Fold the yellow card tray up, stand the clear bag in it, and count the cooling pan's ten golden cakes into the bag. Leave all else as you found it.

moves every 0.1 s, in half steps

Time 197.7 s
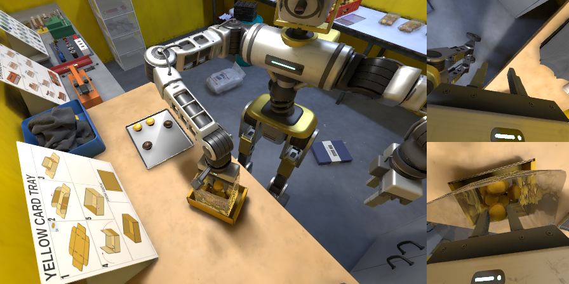C552 R498654324500600500410500544036e458580382 L589622302500600500454500411044e657584319

hold
hold
hold
R500498500
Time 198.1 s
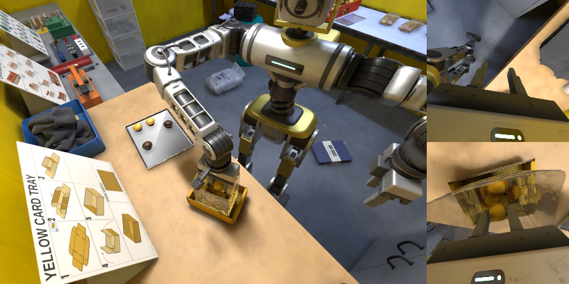C552 R498654324500600500410500544036e458579382 L589622302500600500454500411044e657584319

hold
hold
hold
hold
hold
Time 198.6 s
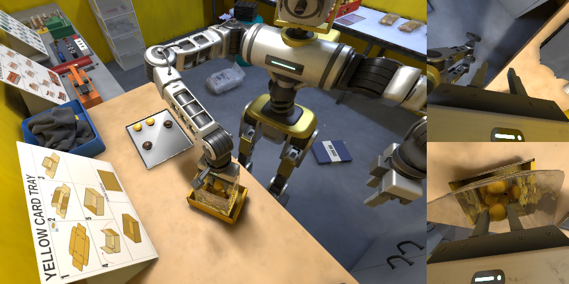C552 R498653324500600500410500544036e458579382 L589622302500600500454500411044e657584319

hold
hold
hold
hold
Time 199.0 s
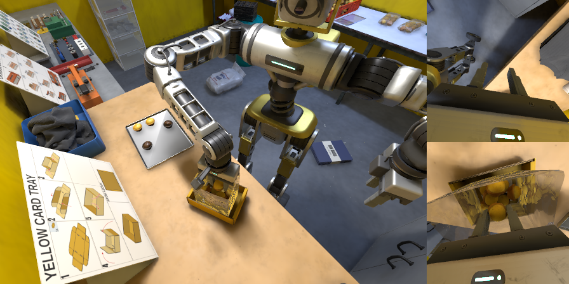C552 R498653324500600500410500544036e458579382 L589622302500600500454500411044e657584319

hold
hold
hold
R500500500500500500516
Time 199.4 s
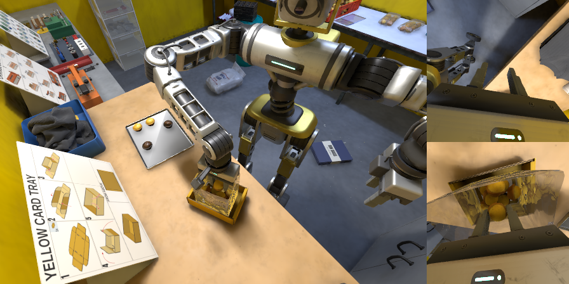C552 R498653324500600500410500544036e458579382 L589622302500600500454500411044e657584319

hold
hold
hold
hold
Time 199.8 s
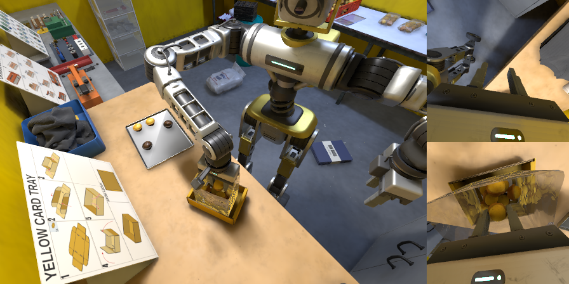C552 R498653324500600500410500544039e458579382 L589622302500600500454500411044e657584319

hold
hold
R498478498
R496444496
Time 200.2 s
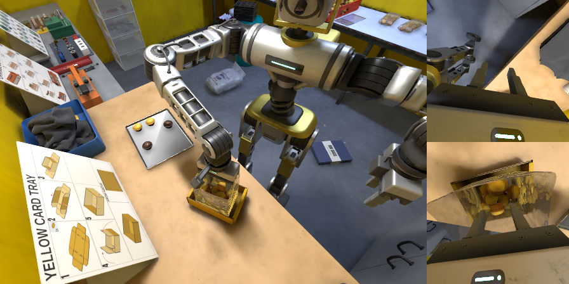C552 R498650324500600500410500544052e458579382 L589622302500600500454501411044e657584319

R496416494
R496402494
R481410509
R460430535
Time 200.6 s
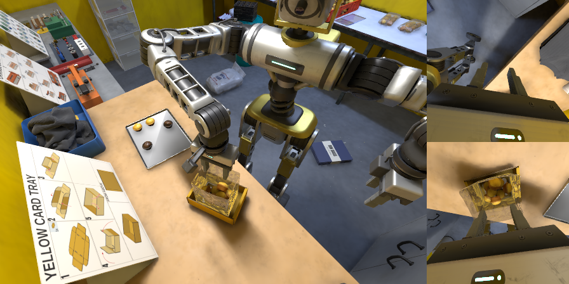C552 R495630325500600500410500544052e457569385 L590622302500600501454501411044e657584319

R442460560
R433488574
R431510577502498500500
R430522579502494500500e454508589
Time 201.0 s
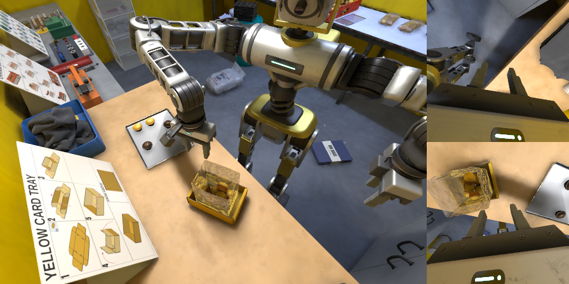C552 R480628341500600500410500543052e446568402 L589622302500600501454501411044e657584319

R433528578500492500500
R433528578500492500500
R431530577502492500500
R431530575502492500500
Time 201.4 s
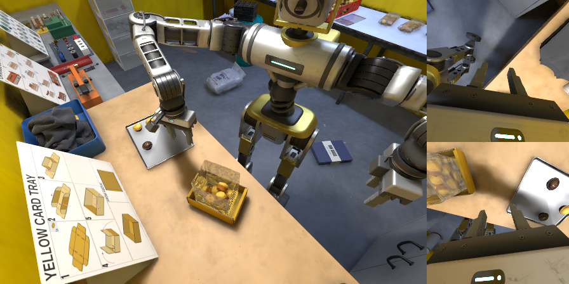C552 R465635359500600500407500537052e439572423 L589622302500600501454501411044e657584319

R433530578502494500500
R433530578500494500500
R431528577500492500500
R431528577502492500500
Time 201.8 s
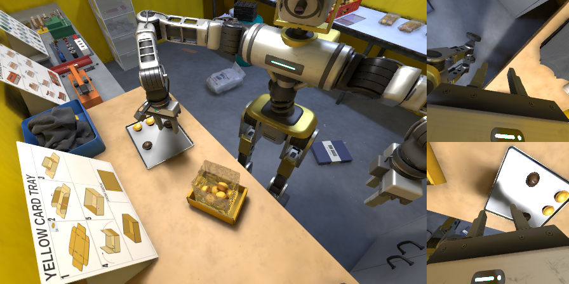C552 R450641376501600500405501532052e438579445 L589622302500600500454501411044e657584319

R431530575502492502500
R431530575500492502500
R433530578500494500500
R433530578500494500500
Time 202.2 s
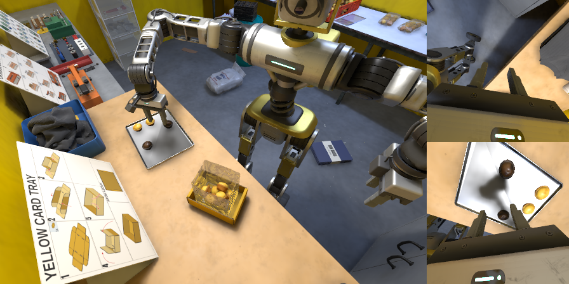C552 R435648394501600500404501527052e443584463 L589622302500600500454500411044e657584319

R431528575500492500500
R431528575502492500500
R442538564502494502500
R459552547
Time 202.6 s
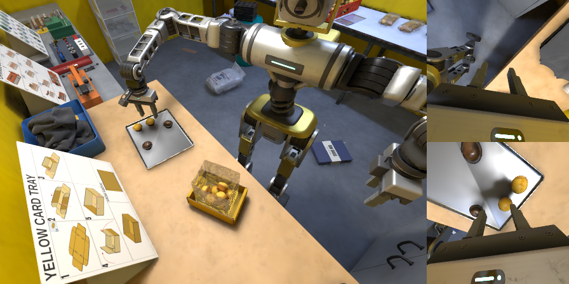C552 R422656409500600500402500522052e449587474 L589622302500600500454500411044e657584319

R476542528
R491518511500500500500
hold
hold
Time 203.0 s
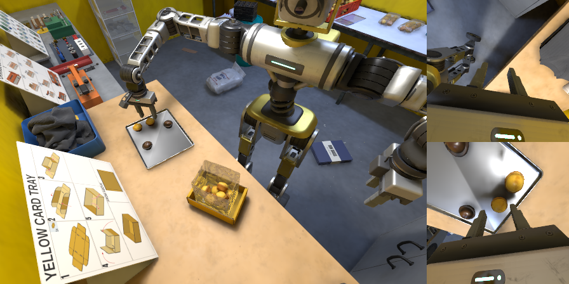C552 R420660411500600500402500522052e449587475 L589622302500600500454500411044e657584319

hold
hold
hold
hold
hold
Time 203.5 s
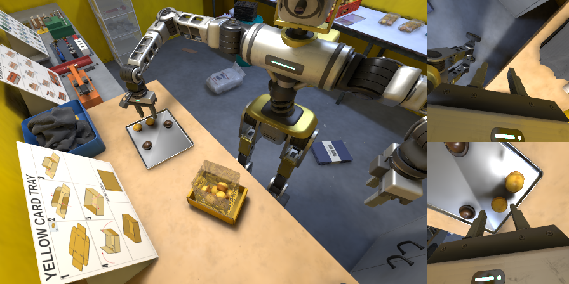C552 R420660411500600500402500522052e449587475 L589622302500600500454500411044e657584319

hold
hold
hold
hold
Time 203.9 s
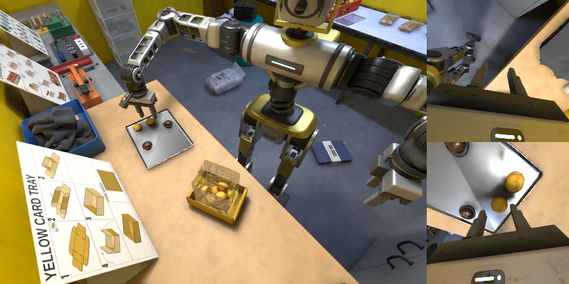C552 R420660411500600500402500522052e449587475 L589622302500600500454500411044e657584319

hold
hold
R500538504
R502570506
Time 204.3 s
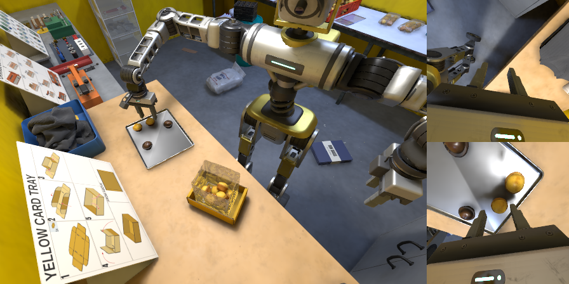C552 R420663412500600500402500522052e449588474 L589622302500600500454500411044e657584319

R500552506
R500516502
hold
hold
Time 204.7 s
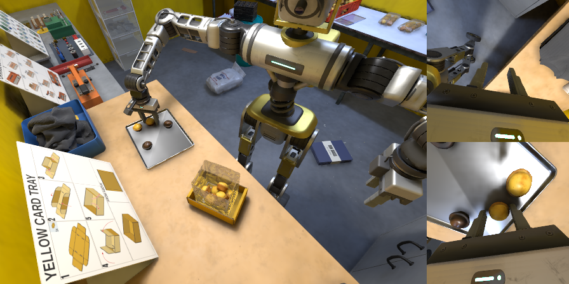C552 R420670412500600500402500522052e448588473 L589622302500600500454500411044e657584319

hold
R500500500
hold
R500500500500500500484
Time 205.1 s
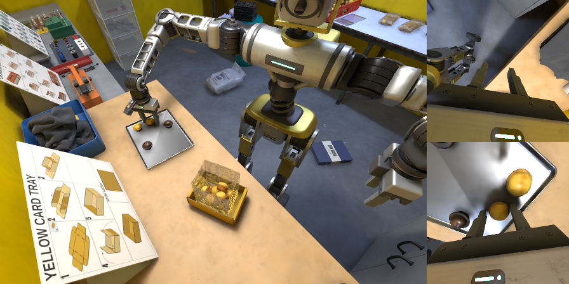C552 R420670412500600500402500522052e448588473 L589622302500600500454500411044e657584319

hold
R500502500
hold
R500500500
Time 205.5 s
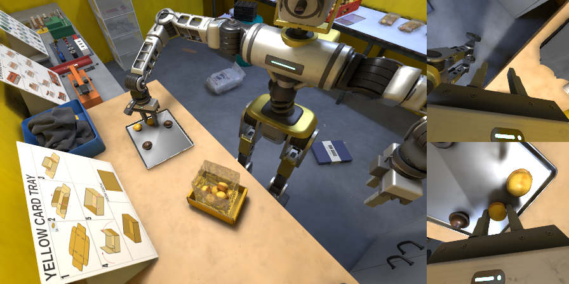C552 R420670412500600500402500522036e448588473 L589622302500600500454500411044e657584319

R500496500
R500494500
R500474500
R500446500
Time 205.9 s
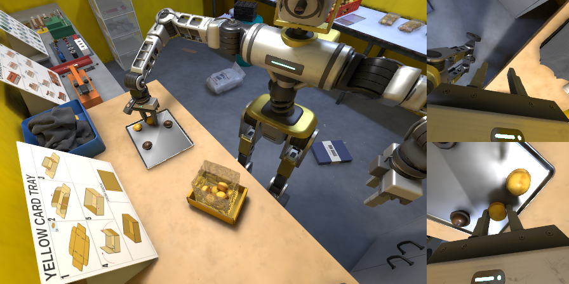C552 R420667412500600500402500522036e449588474 L589622302500600500454501411044e657584319

R509420491
R517408481
R515432483
R507474492
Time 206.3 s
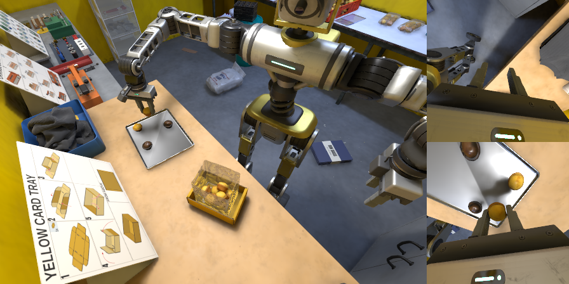C552 R423650410500600500402500522036e450587476 L589622302500600500454500411044e657584319

R500498498
hold
hold
hold
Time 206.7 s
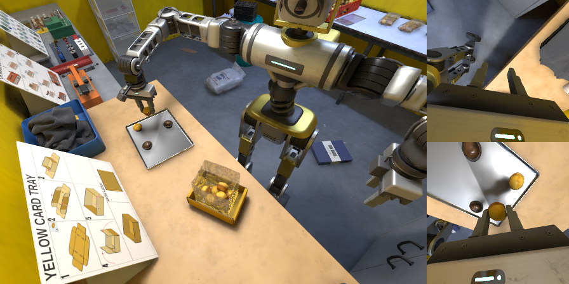C552 R423650409500600500402500522036e450587476 L589622302500600500454500411044e657584319

hold
hold
hold
hold
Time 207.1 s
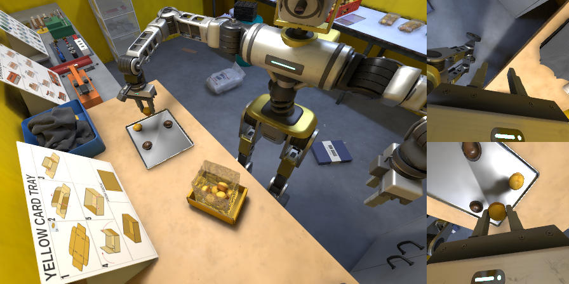C552 R423650409500600500402500522036e450587476 L589622302500600500454500411044e657584319

hold
hold
hold
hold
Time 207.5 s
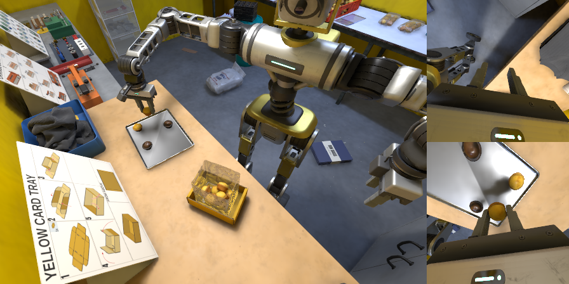C552 R423650409500600500402500522036e450587476 L589622302500600500454500411044e657584319

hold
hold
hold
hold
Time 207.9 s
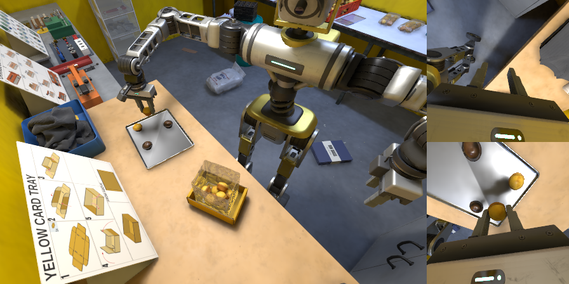C552 R423650409500600500402500522036e450587476 L589622302500600500454500411044e657584319

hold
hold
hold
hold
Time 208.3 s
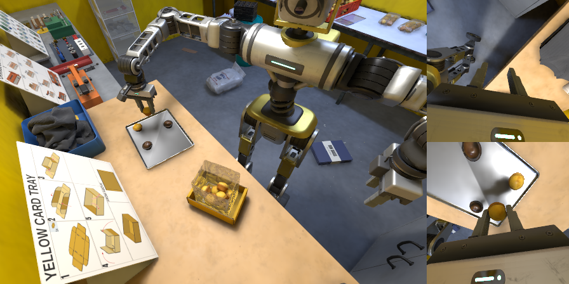C552 R423650409500600500402500522036e450587476 L589622302500600500454500411044e657584319

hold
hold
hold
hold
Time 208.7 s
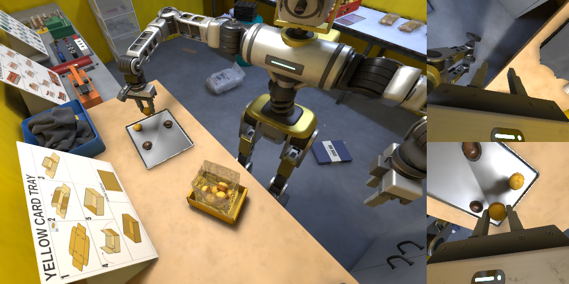C552 R423650409500600500402500522036e450587476 L589622302500600500454500411044e657584319

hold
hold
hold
R524492472500502500500
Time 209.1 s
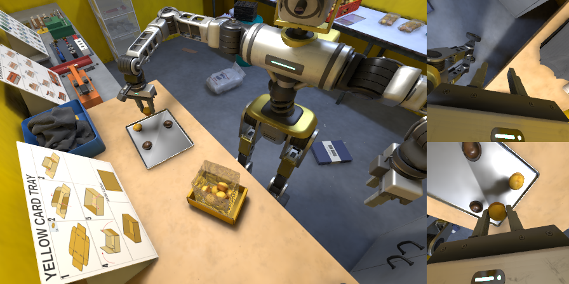C552 R423650409500600500402500522036e450587476 L589622302500600500454500411044e657584319

R550482443500504500500
R561476430500506500500
R563474426500508500500
R565474424500508500500
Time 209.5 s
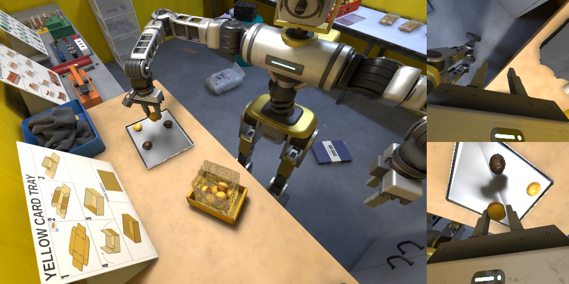C552 R435645395500600500403500526036e444586466 L589622302500600500454500411044e657584319

R565474424500508500500e473480430
R565474424500508500500
R565472424500508500500
R565474424500506498500
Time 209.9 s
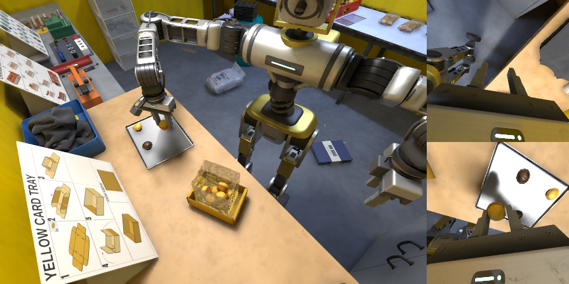C552 R449639378499600501405499532036e439581449 L589622302500600500454500411044e657584319

R565474424498506498500
R565474424498508500500
R565474424500508500500
R565474424500508500500e511474404
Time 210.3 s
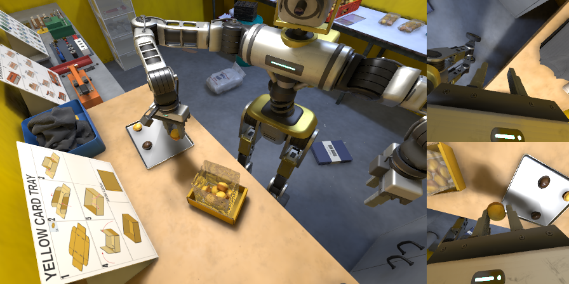C552 R463634361500600501407500537036e438577428 L589622302500600500454500411044e657584319

R565474424498508500500e520470407
R563474424498506500500
R565476424500506498500
R565480422500506500500
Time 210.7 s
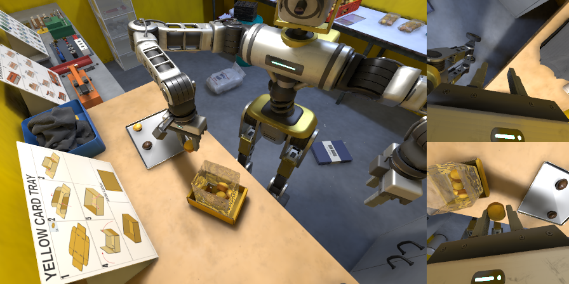C552 R477628344500600501409500542036e443572407 L589622302500600500454501411044e657584319

R567484422498504500500
R567492422498502500500
R565504426
R556528436
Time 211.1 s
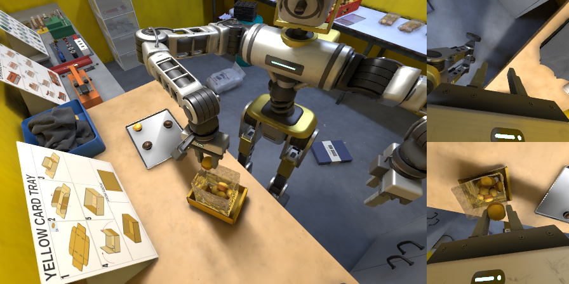C552 R492626327500600501410500544036e454571388 L589622302500600500454500411044e657584319

R546554449
R528576470
R515588487
R508586497
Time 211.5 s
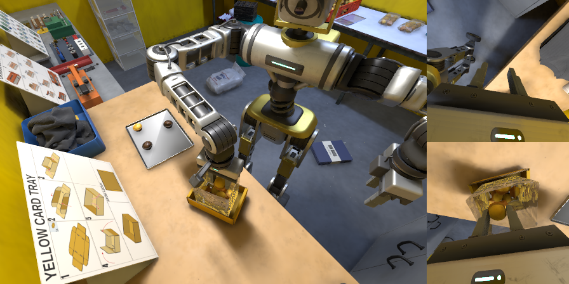C552 R499641319500600501410500544036e461579379 L589622302500600500454500411044e657584319

R506574498
R502544498
hold
R500500500
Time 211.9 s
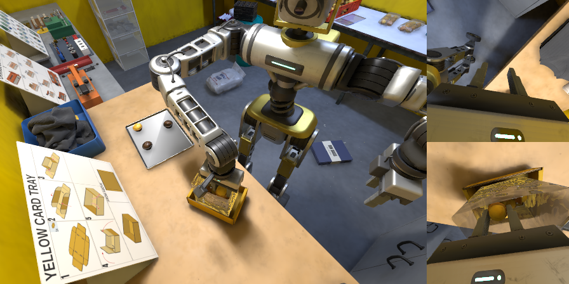C552 R500652318500600500410500544036e461584378 L589622302500600500454500411044e657584319

hold
hold
hold
hold
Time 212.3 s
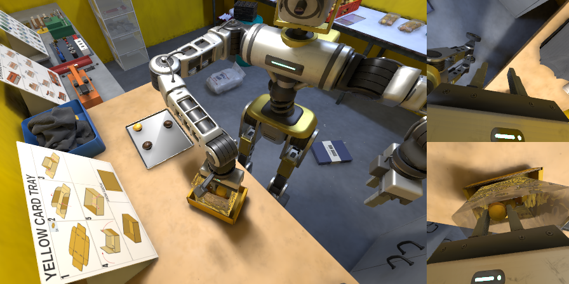C552 R500652319500600500410500544036e461584378 L589622302500600500454500411044e657584319

hold
hold
hold
hold
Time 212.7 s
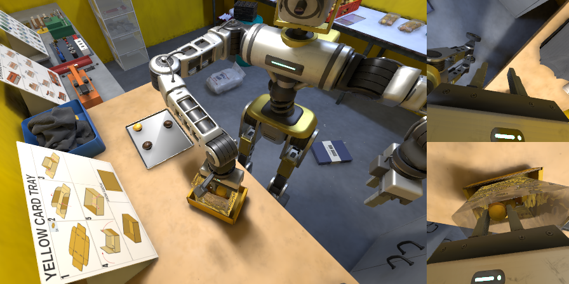C552 R500652319500600500410500544036e461584378 L589622302500600500454500411044e657584319

hold
hold
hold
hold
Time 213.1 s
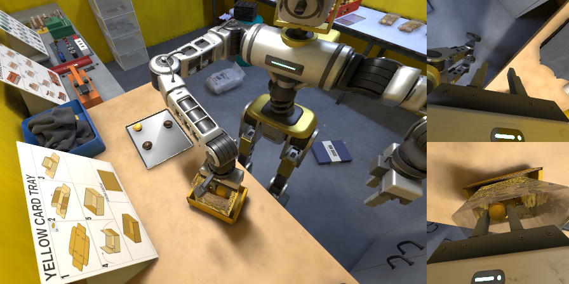C552 R500651319500600500410500544036e461584378 L589622302500600500454500411044e657584319

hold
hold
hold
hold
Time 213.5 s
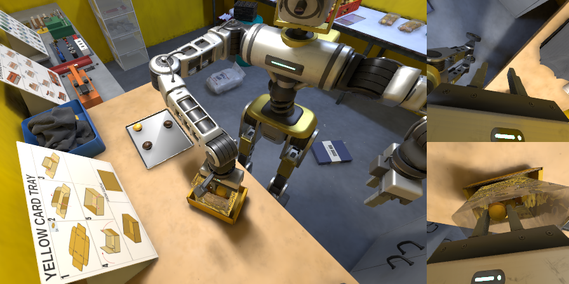C552 R500651319500600500410500544036e461584378 L589622302500600500454500411044e657584319

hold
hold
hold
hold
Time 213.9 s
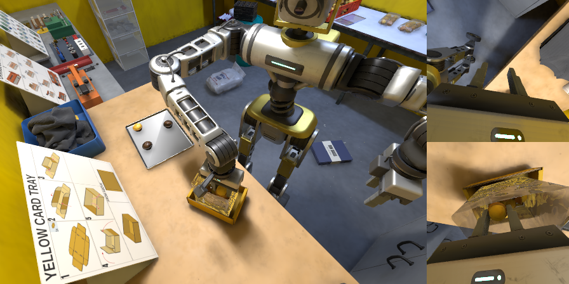C552 R500652319500600500410500544036e461584378 L589622302500600500454500411044e657584319

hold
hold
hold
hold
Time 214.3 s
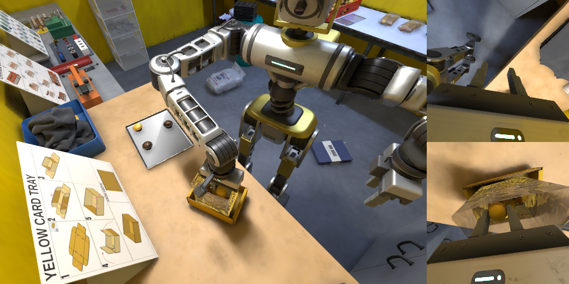C552 R500652319500600500410500544036e461584378 L589622302500600500454500411044e657584319

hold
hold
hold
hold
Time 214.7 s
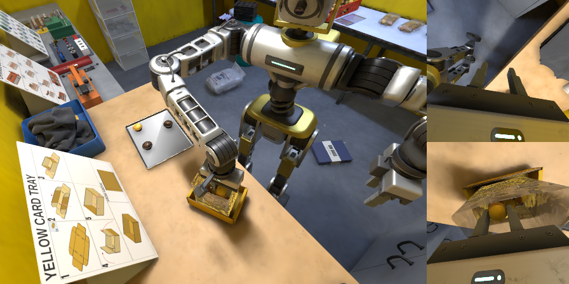C552 R500652319500600500410500544036e461584378 L589622302500600500454500411044e657584319

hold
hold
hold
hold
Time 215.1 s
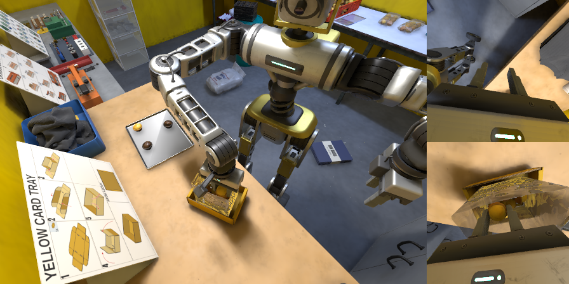C552 R500652319500600500410500544036e461584378 L589622302500600500454500411044e657584319

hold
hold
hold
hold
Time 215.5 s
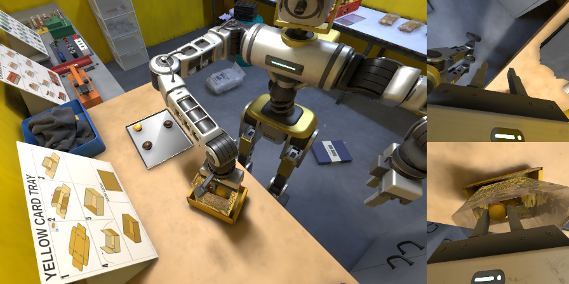C552 R500652319500600500410500544036e461584378 L589622302500600500454500411044e657584319

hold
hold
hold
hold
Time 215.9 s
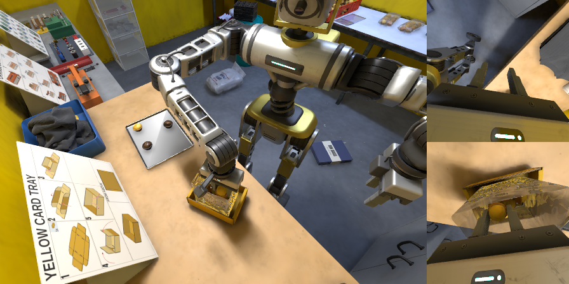C552 R500652319500600500410500544036e461584378 L589622302500600500454500411044e657584319

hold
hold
R500500500500500500516
hold
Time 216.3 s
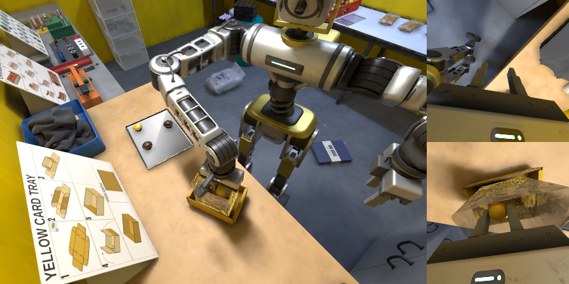C552 R500652319500600500410500544038e461584378 L589622302500600500454500411044e657584319

hold
hold
R500492500
R496462502
